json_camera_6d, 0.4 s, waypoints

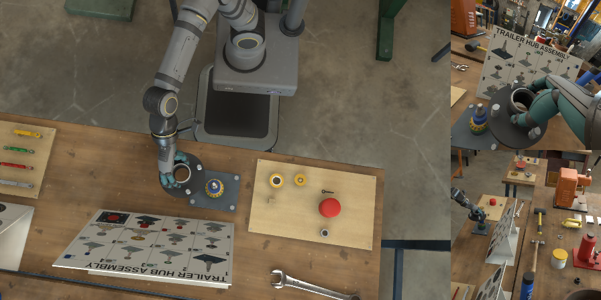R -115 59 987, 36 38 85, -42 88 -22, 51, tips 12 11 105, 19 75 107, 5 74 106. Base. Camera 1172, 1 -23 -97
{"arm": {"position": [-0.115, 0.059, 0.987], "rotation": [0.835, 0.279, -0.474, -0.419, 0.881, -0.220], "gripper": 0.051, "thumb": [0.012, 0.011, 0.105], "index": [0.019, 0.075, 0.107], "middle": [0.005, 0.074, 0.106]}, "base": [0.000, 0.000, 0.000]}

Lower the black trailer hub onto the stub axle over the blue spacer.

{"arm": {"position": [-0.032, 0.074, 0.977], "rotation": [0.901, 0.058, -0.429, -0.176, 0.954, -0.241], "gripper": 0.036, "thumb": [0.015, 0.041, 0.097], "index": [0.019, 0.067, 0.108], "middle": [0.005, 0.052, 0.100]}, "base": [0.000, 0.000, 0.000]}
